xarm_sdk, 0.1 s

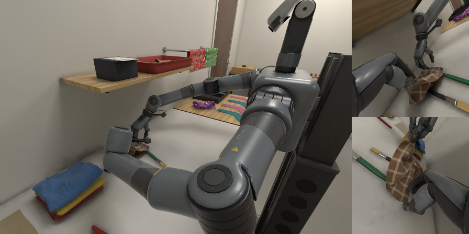R 630 150 819, 7 -1 -100, 27 96 1, 35, tips 17 21 123, 26 73 125, 6 73 125, -15 73 121. L 559 304 909, 31 -26 -91, -69 60 -41, 0, tips 16 -42 123, 24 -52 125, 6 -48 124, -13 -48 121. Base. Camera 85 688 1317, 46 -77 -43, -85 -52 2
right.set_servo_cartesian([629.6, 150.0, 819.3, 179.6, 4.1, 164.4])
right.set_gripper_position(312)
right.move_thumb(17.0, 21.1, 123.4)
right.move_index(25.9, 72.7, 125.1)
right.move_middle(5.6, 73.0, 124.9)
right.move_ring(-14.9, 73.1, 120.8)
left.set_servo_cartesian([559.3, 304.5, 909.0, -156.0, 0.1, -130.6])
left.set_gripper_position(0)
left.move_thumb(15.6, -41.7, 123.2)
left.move_index(24.0, -52.4, 124.9)
left.move_middle(5.6, -48.3, 124.4)
left.move_ring(-12.6, -47.9, 121.2)
base.move(0.0, 0.0, 0.0)

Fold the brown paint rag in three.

right.set_servo_cartesian([628.9, 149.5, 818.9, 179.5, 3.8, 164.1])
right.move_thumb(17.2, 21.4, 123.4)
right.move_index(25.9, 72.0, 125.1)
right.move_middle(5.6, 72.9, 125.0)
right.move_ring(-15.0, 73.1, 120.7)
left.set_servo_cartesian([559.3, 304.5, 908.9, -156.0, 0.1, -130.6])
left.move_thumb(23.0, -80.6, 100.1)
left.move_index(21.8, -28.7, 112.0)
left.move_middle(5.6, -36.9, 117.6)
left.move_ring(-13.0, -47.8, 121.2)
base.move(0.1, 0.0, 0.0)
